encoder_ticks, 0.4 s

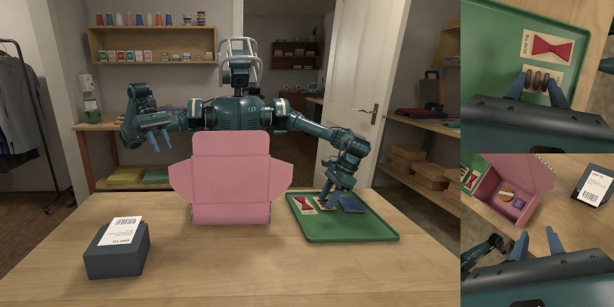R joints 66 56 -26 104 -91 103 -4, 480 -283 1057, 38 38 -84, 70 -71 -1, 36. L joints 69 49 -58 78 -87 94 -64, 532 278 872, -1 -36 -93, -100 1 1, 45. Torso joints 304. Base. Camera 1244 -84 1303, -94 4 -33, 4 100 0
2800,2687,1748,3235,1015,3214,2002,36,2830,2604,1388,2932,1054,3115,1316,45,304,0,0,2048

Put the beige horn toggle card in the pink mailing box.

2800,2686,1748,3234,1015,3215,2002,36,2885,2604,1402,2921,1072,3175,1328,35,304,0,0,2048
